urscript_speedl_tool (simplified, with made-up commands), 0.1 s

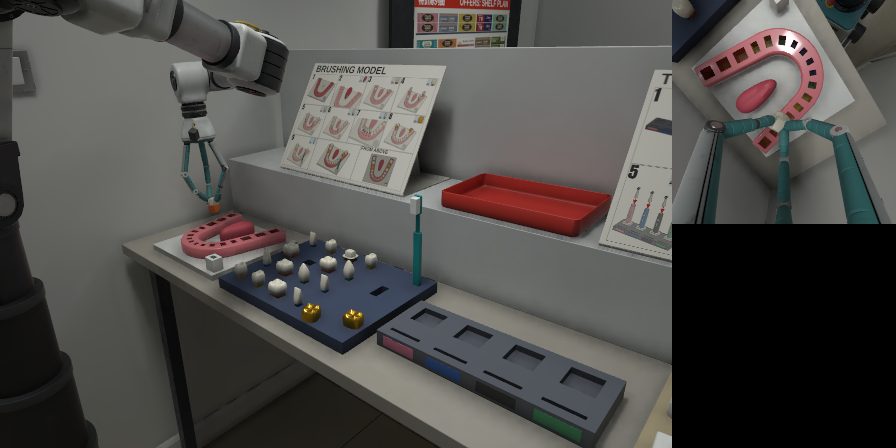R -335 372 1197, 6 100 -4, -94 7 35, 10, tips 0 -21 200, 6 4 198, -5 3 197. Base. Camera 466, -1 36 93, 100 3 0

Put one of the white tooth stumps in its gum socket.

speedl(in_tool([0.000, 0.028, 0.073, 0.00, 0.02, 0.39]), a=5)
rq_move(255)
set_thumb([0.000, 0.000, 0.000])
set_index([0.000, 0.000, 0.000])
set_middle([0.000, 0.000, 0.000])
set_base([0.000, 0.000, 0.00])
